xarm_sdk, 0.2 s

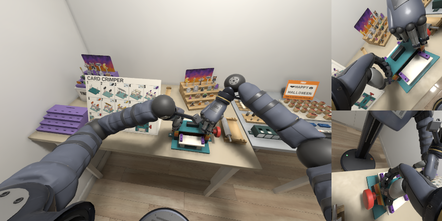R 494 -95 114, 0 1 -100, -81 59 1, 19, tips 16 29 124, 24 64 126, 6 62 125, -10 40 60, -21 39 54. L 476 53 114, 0 -1 -100, -98 20 0, 20, tips 13 -29 124, 24 -64 125, 7 -63 124, -9 -40 61, -21 -40 55. Base. Camera 132 21 522, 72 18 -67, 25 -97 0
right.set_servo_cartesian([493.6, -95.3, 113.7, 179.7, 0.4, -125.9])
right.set_gripper_position(171)
right.move_thumb(15.7, 28.7, 124.2)
right.move_index(24.1, 64.2, 125.6)
right.move_middle(6.3, 61.8, 124.7)
right.move_ring(-9.6, 40.4, 59.7)
right.move_little(-21.3, 39.1, 53.8)
left.set_servo_cartesian([476.2, 52.9, 113.5, -179.9, -0.5, -101.6])
left.set_gripper_position(175)
left.move_thumb(12.6, -28.7, 123.8)
left.move_index(23.6, -63.7, 124.8)
left.move_middle(6.5, -63.2, 124.4)
left.move_ring(-9.4, -40.2, 60.7)
left.move_little(-21.2, -39.7, 55.1)
base.move(0.0, 0.0, 0.0)

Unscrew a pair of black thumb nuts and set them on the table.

right.set_servo_cartesian([493.1, -96.6, 113.5, 180.1, 0.1, -126.4])
right.set_gripper_position(220)
right.move_thumb(15.7, 25.7, 123.2)
right.move_index(24.1, 67.2, 124.6)
right.move_middle(6.3, 65.8, 123.7)
right.move_ring(-9.6, 40.5, 60.0)
right.move_little(-21.1, 39.2, 54.2)
left.set_servo_cartesian([476.4, 52.4, 113.6, -180.2, -0.1, -102.1])
left.set_gripper_position(229)
left.move_thumb(13.6, -25.7, 123.8)
left.move_index(23.6, -68.7, 124.8)
left.move_middle(6.5, -67.1, 124.4)
left.move_ring(-9.5, -40.3, 60.9)
left.move_little(-21.0, -39.7, 55.5)
